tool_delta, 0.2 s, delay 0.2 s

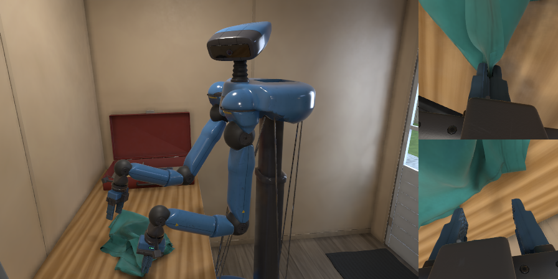R -442 651 1104, -27 96 -4, -26 -12 -96, 58. L -254 736 858, -29 95 -3, 94 30 14, 5. Base. Camera 785, -1 27 96, 100 2 0

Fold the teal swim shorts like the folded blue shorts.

R507523529503508471500 L500500500500500500495 B500500500
